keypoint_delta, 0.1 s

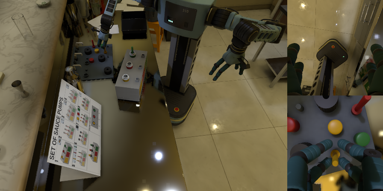R -304 922 1157, -30 95 5, 16 0 99, 7, tips 18 -11 131, 19 12 131, -19 13 131, -19 -13 131. L 380 662 634, 0 100 0, -96 0 -27, 112, tips 19 66 131, 19 -66 131, -19 -66 131, -19 66 131. Base. Camera 1000, 0 80 60, 100 0 0

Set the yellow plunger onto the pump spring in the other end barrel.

R500493499502499507500499494t500506497i500491496m500490496r500510496 L500500500 B500500500
